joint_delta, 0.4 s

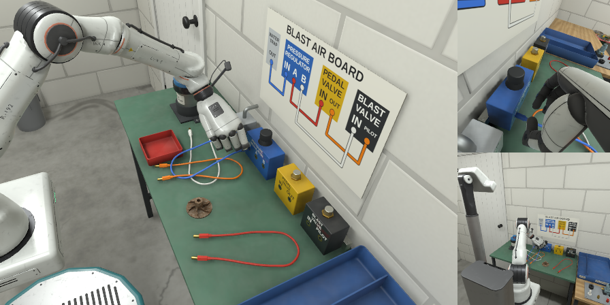R joints -22 44 82 -69 72 126, 756 97 78, 35 0 -94, 0 -100 0, 8, tips 24 45 154, 25 88 157, 9 62 105, -14 57 93, -30 56 85. Torso joints 513. Base. Camera 353 -635 796, 33 66 -67, 90 -44 1

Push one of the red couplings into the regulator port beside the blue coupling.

R514415622472407479503t500498500i499502499m499500500r500500501l500500500 B500500500
